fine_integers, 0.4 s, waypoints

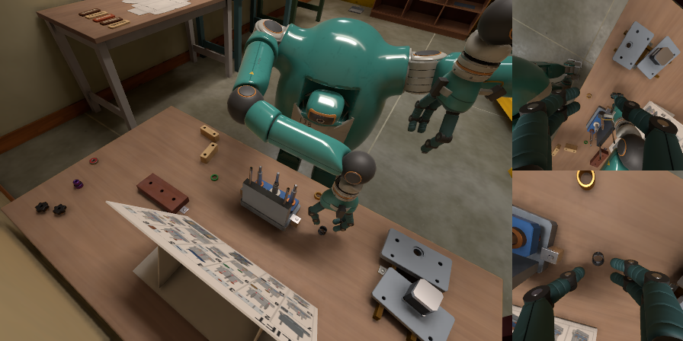R 439 103 64, 0 -1 -100, -19 98 0, 36, tips 0 -27 145, 12 26 147, -12 26 146. L 320 224 333, -1 0 -100, 98 21 -1, 50, tips 0 34 146, 12 -33 147, -12 -33 146. Base. Camera 851 4 682, -63 -19 -75, -34 94 6
43939,10305,6352,2934,-31267,79,3604,0,-2716,14530,1151,2611,14676,-1152,2585,14645,31987,22420,33297,-19678,-24460,89,5009,0,3398,14552,1152,-3339,14693,-1152,-3303,14635,0,0,0

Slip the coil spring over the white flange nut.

43716,10068,2111,2869,-31292,15,3600,0,-2669,14524,1151,2621,14670,-1151,2556,14637,31979,22398,33288,-19677,-24459,94,4961,0,3330,14516,1151,-3329,14700,-1151,-3228,14646,17,-12,1
